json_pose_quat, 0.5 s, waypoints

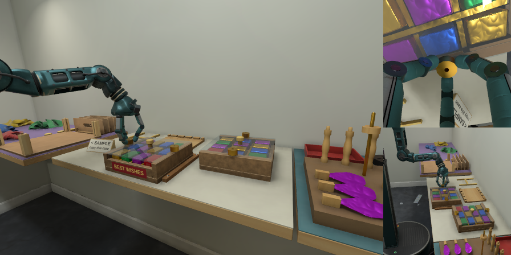R 382 -140 85, 0 0 -100, -65 76 1, 27, tips 0 -22 153, 18 11 153, -19 11 153. Base. Camera -111 -645 261, 88 42 -21, 42 -91 -4
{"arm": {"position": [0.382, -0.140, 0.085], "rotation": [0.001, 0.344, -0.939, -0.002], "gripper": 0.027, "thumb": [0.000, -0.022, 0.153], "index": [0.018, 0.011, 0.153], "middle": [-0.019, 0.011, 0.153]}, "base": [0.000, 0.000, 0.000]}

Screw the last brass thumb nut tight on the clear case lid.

{"arm": {"rotation": [-0.001, -0.139, -0.990, -0.003], "gripper": 0.009, "thumb": [0.000, -0.009, 0.147], "index": [0.001, 0.000, 0.144], "middle": [-0.002, 0.001, 0.144]}}
